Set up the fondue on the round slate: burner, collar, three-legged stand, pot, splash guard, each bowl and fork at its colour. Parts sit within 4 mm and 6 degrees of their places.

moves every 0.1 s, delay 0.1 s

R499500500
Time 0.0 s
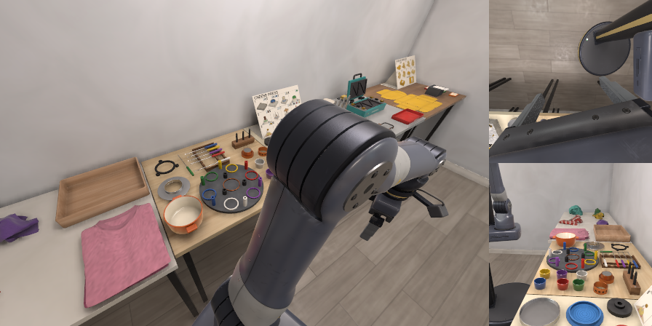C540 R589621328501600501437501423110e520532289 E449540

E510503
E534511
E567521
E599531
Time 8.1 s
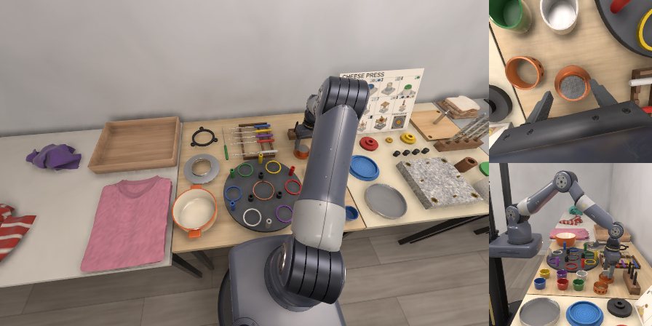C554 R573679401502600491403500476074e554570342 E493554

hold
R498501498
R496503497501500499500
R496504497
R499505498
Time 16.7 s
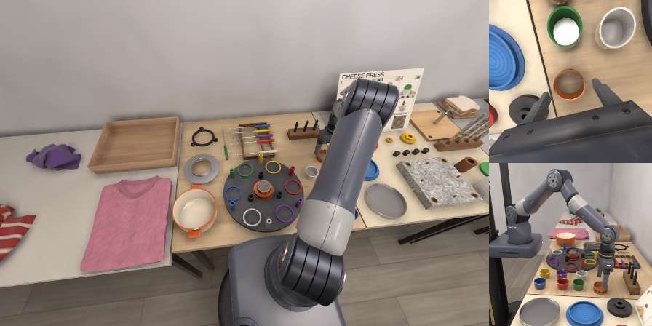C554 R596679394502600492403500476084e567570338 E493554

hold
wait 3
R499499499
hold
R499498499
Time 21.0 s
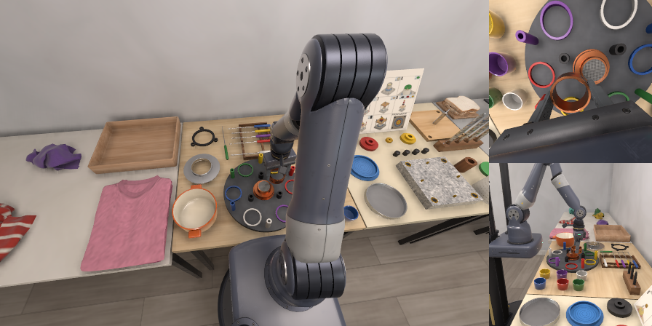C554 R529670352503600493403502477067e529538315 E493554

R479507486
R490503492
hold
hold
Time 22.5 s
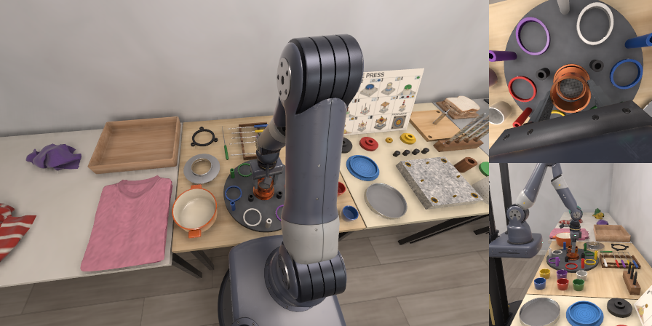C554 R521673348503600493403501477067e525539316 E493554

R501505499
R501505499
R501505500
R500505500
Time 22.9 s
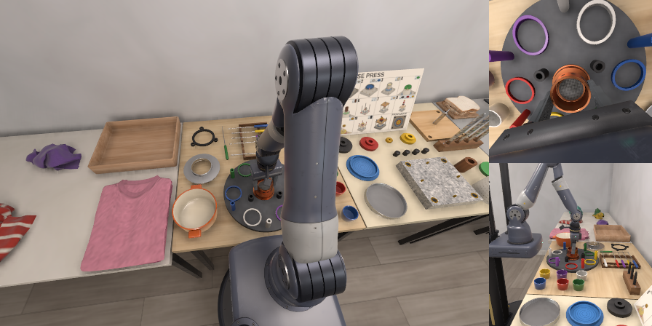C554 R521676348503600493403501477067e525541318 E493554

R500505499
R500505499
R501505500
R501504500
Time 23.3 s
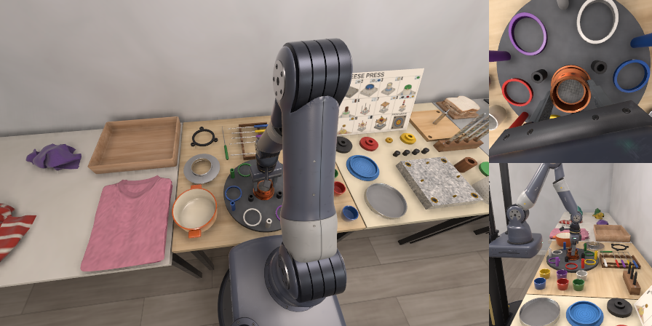C554 R521679348503600493403501476067e525542320 E493554

hold
hold
R500500499500500500512
hold
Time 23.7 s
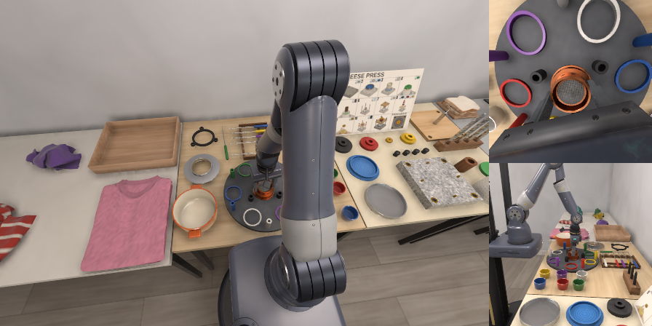C554 R521679348503600493403501477067e525543321 E493554

hold
hold
hold
hold
R500488501
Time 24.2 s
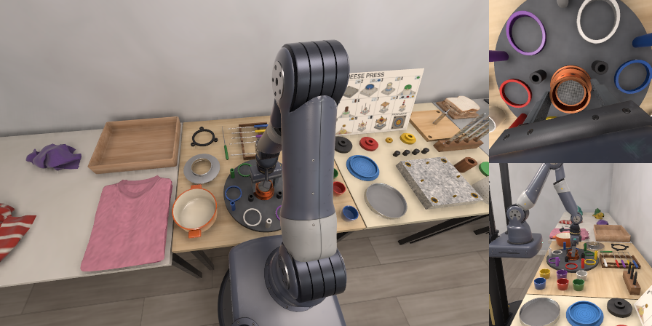C554 R521679348503600493403501477079e525543321 E493554

R501476504501499501500
R505471512
R511473519501499501500
R517476528502499501500
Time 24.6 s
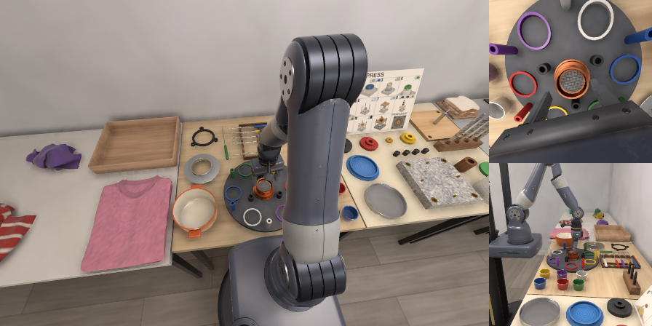C554 R524667354501600494403500475079e528537313 E493554

R522481534502499501460
R526485539502498501460
R529488542502498501460
R531491544503498501462
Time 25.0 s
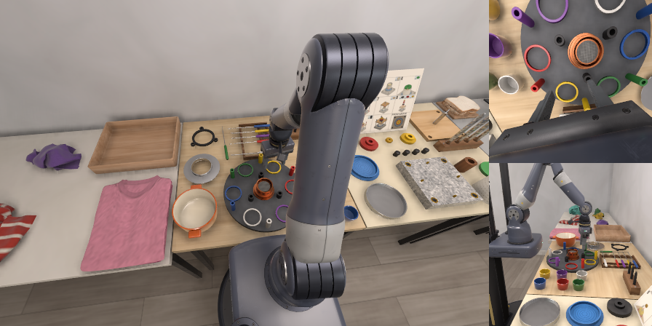C554 R535660371500600497404499473053e534539316 E493554

R532494544503498501500
R532496545503498500500
R532497545503498500500
R533498545503498500500
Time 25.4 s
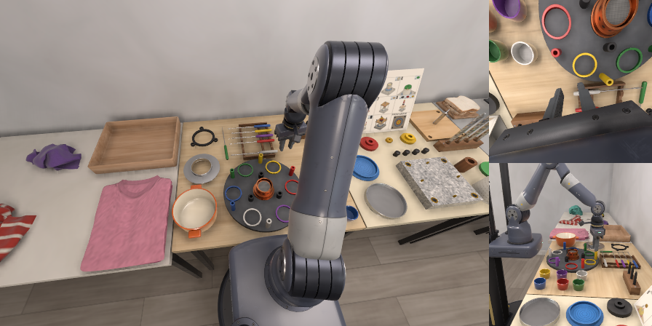C554 R550659391499600501405499469028e541546324 E493554

R533499545503498501500
R533500545503498501500
R532501544503498500500
R531501544503498500500
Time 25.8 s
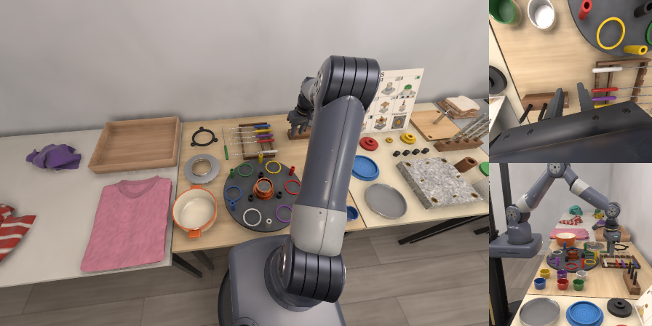C554 R564659411498600505406499466028e548557335 E493554

R530501542503498500500
R528501537503499500500
R525501534503499500500
R520500528503499500500
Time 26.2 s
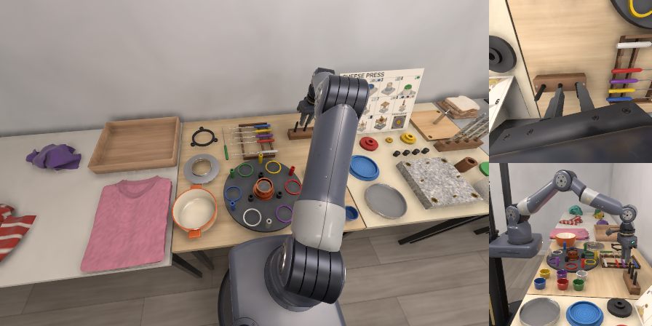C555 R576660426497600508407500464028e555573344 E493554

R514500520502499500500
R508499510
hold
R500498500
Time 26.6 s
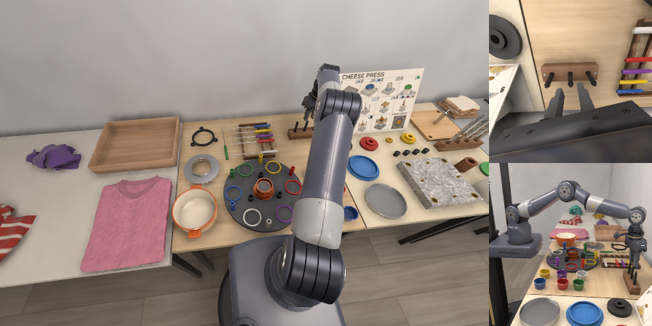C554 R579659431497600509407500464028e557581347 E493554

hold
R499501499
R499510499
R499519499
R499525499
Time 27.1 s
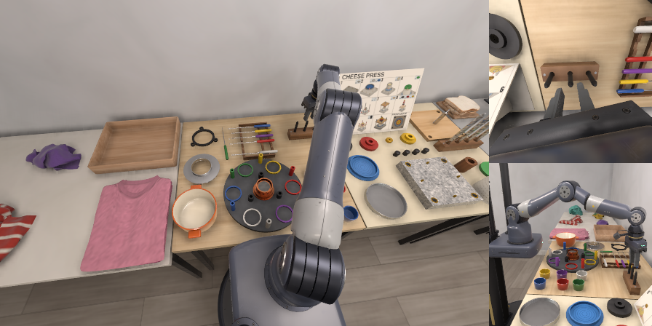C554 R578662431497600509407500464028e557582348 E493554

R499525500
R499522500
R499517500
R500510500
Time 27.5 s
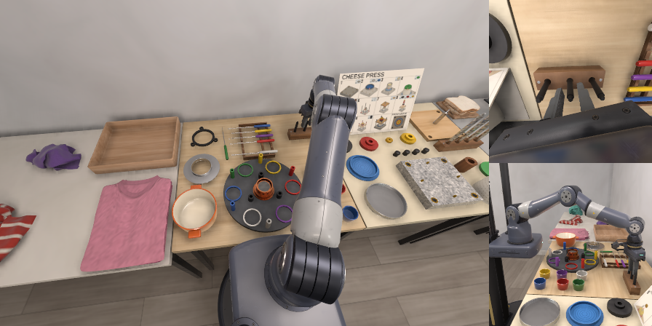C555 R578674431497600509407500464028e558587349 E493554

R500506500
R500502499
hold
R500499499
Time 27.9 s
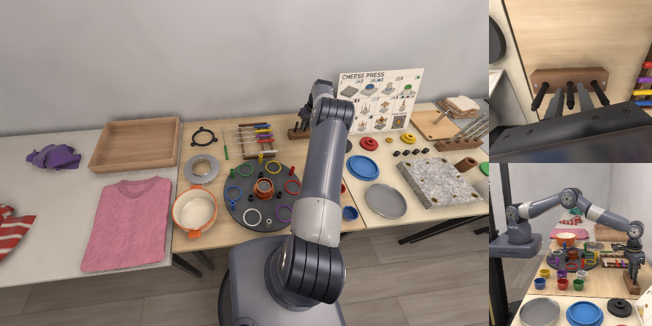C554 R578676431497600509407501464028e558588350 E493554

R500499499500500500472
hold
hold
hold
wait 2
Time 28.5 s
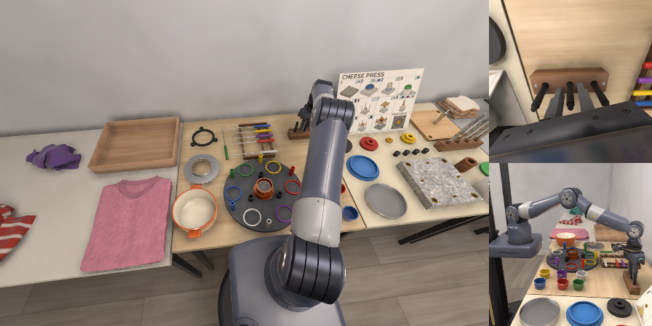C555 R578676431497600509407500464016e558589349 E493554

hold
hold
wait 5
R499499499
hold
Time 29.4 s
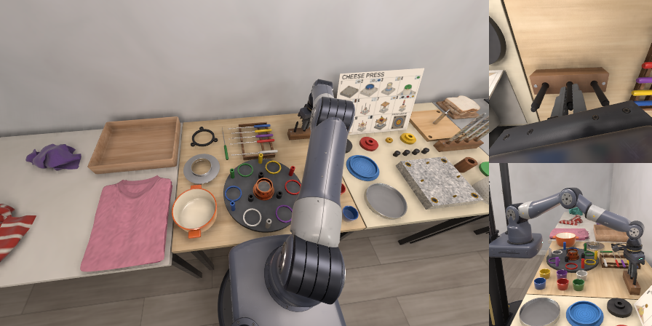C555 R578676431497600509407500464011e558588349 E493554

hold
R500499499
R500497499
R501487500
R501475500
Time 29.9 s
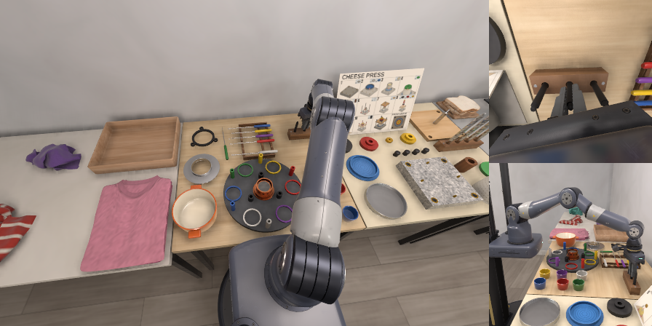C555 R578674431497600509407500464011e558588349 E493554

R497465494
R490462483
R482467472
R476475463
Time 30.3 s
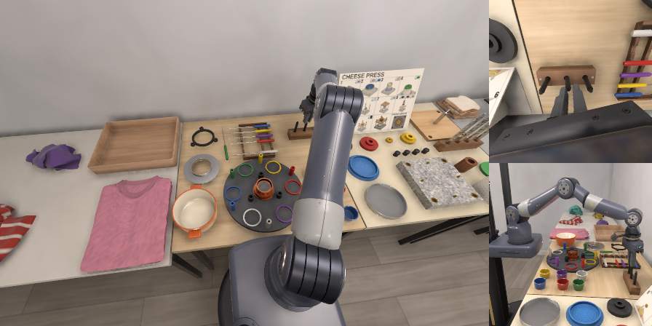C555 R574659425497599510407501464005e555571343 E493554

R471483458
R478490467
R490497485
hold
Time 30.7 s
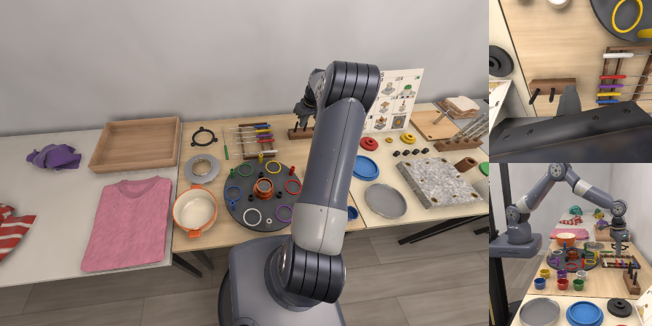C554 R565655413497599510407501464000e550557335 E493554

hold
hold
R507502509500500499528
R514505519499500497500
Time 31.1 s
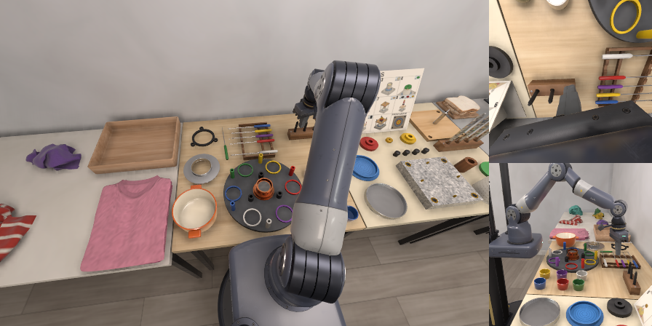C554 R566655414498600509407501464003e550559336 E493554

R519508526498500496500
R521509530498500496500
R519508527499500496500
R514506519499500496500
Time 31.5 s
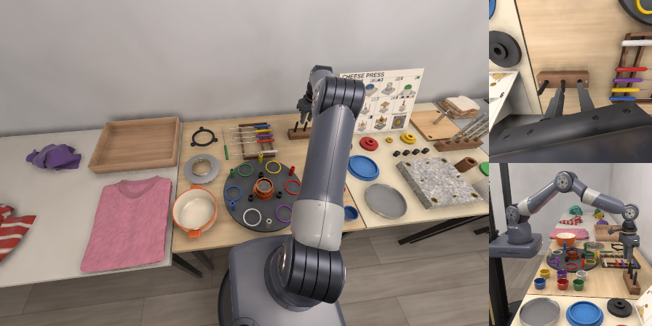C555 R575659427504600506407506464028e553574345 E493554

R508502510
hold
hold
hold
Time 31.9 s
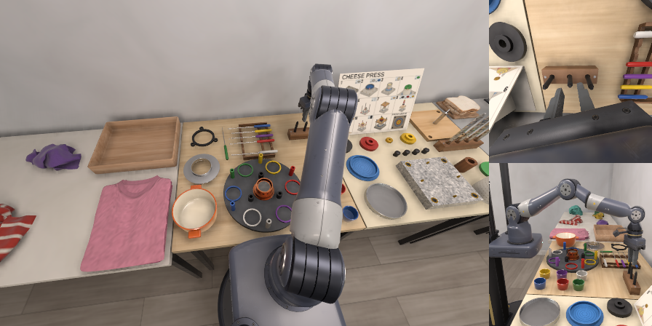C554 R577660429505600505407507464028e554578347 E493554

R500500499
R500502500501500500500
R500504500
R500505499501500500500
R500505499
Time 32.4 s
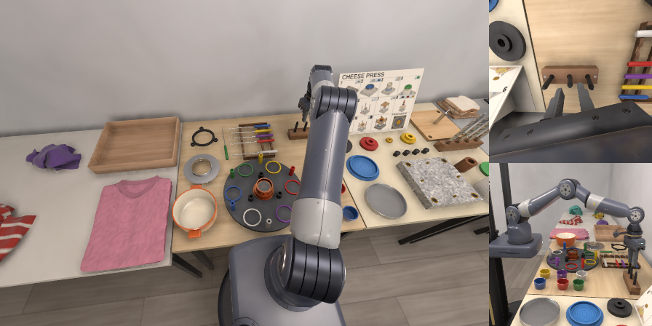C555 R577661429505600507407507464028e554579347 E493554

R500504500501500500500
R500505500
R501505500501500500500
R501505500
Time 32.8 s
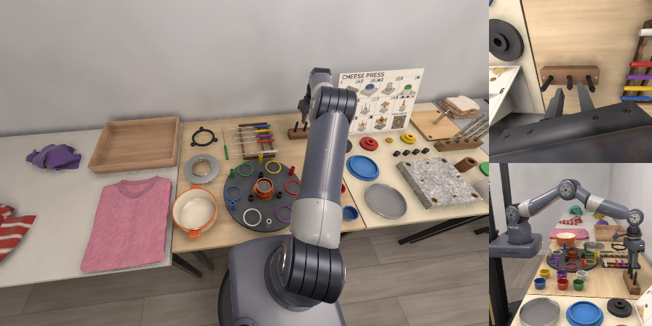C554 R577664429506600507407508464028e554579347 E493554

R500504499501500500500
R500505499
R500504499
R500505499
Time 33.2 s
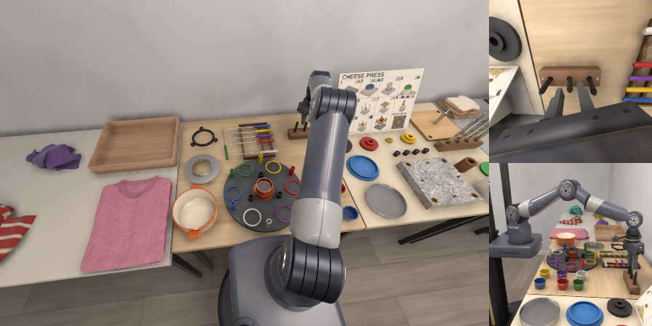C554 R577666429506599508407508464028e554580347 E493554

R500505499
R501505500
R501505500
R500505499
